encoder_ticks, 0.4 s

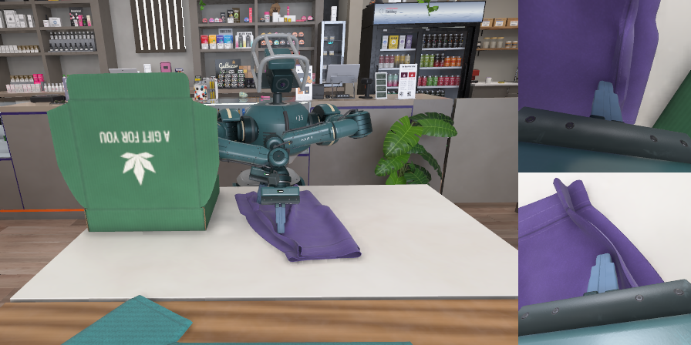R joints 97 35 -102 101 -116 77 -94, 554 -158 24, 48 -13 -87, -26 -97 0, 0. L joints 100 -4 -99 98 100 -65 84, 308 -155 18, -7 -23 -97, -26 -93 24, 0. Torso joints 248. Base. Camera 1388 -432 472, -92 24 -30, 25 97 -2
3151,2449,885,3201,730,2926,980,0,3186,2002,920,3159,3191,1309,3002,0,248,0,0,2048

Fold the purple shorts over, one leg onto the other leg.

3153,2467,883,3213,729,2925,975,0,3183,1985,921,3144,3190,1310,3006,0,248,0,0,2048
